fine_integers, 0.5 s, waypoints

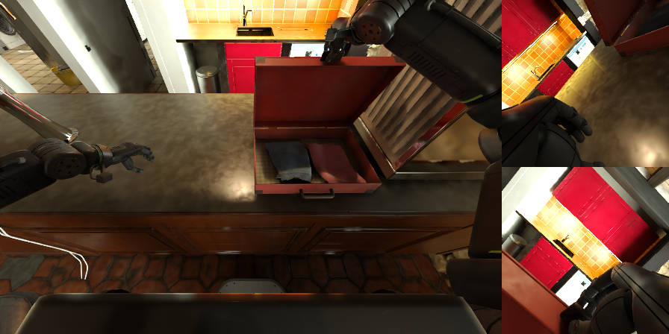R 675 -219 380, 44 0 -90, 90 0 44, 13, tips 13 26 104, 18 52 106, 3 52 105, -10 53 102, -23 54 92. L 468 343 133, 16 -7 -98, -90 41 -17, 32, tips 13 -17 105, 17 -62 105, 3 -62 105, -10 -62 102, -23 -64 92. Base. Head 0 52. Camera 129 1 556, 61 0 -79, 0 -100 0
67455,-21851,38021,19615,19687,4593,1289,1260,2632,10446,1785,5169,10552,317,5193,10546,-1040,5259,10225,-2335,5383,9207,46794,34259,13320,-16443,25507,-2202,3244,1269,-1676,10461,1746,-6174,10521,345,-6187,10501,-1015,-6170,10217,-2312,-6392,9169,0,0,0,10,9062

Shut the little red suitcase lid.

62455,-21856,37021,18420,18430,6291,1281,1272,2619,10481,1783,5176,10551,319,5243,10547,-1039,5281,10225,-2342,5387,9206,46778,34247,13437,-16581,25497,-2197,3227,1270,-1589,10423,1756,-6192,10519,349,-6215,10473,-1013,-6175,10214,-2361,-6368,9217,5,-3,0,12,9060
